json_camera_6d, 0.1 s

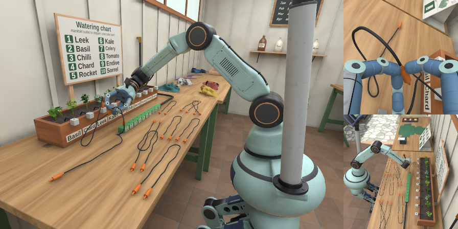R -252 -11 780, -39 72 -58, -90 -16 41, 6, tips 0 -9 130, 11 8 133, -10 -1 131. Base. Camera 418, 6 -94 -35
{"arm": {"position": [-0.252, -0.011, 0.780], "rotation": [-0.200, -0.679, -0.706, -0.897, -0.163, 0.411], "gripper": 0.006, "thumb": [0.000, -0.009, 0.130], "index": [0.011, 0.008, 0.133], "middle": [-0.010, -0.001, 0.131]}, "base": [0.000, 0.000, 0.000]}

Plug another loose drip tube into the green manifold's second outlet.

{"arm": {"position": [-0.240, -0.024, 0.817], "rotation": [-0.385, -0.795, -0.469, -0.769, -0.004, 0.639], "gripper": 0.000, "thumb": [0.000, -0.003, 0.127], "index": [-0.002, -0.002, 0.123], "middle": [0.003, -0.001, 0.123]}, "base": [0.000, 0.000, 0.000]}
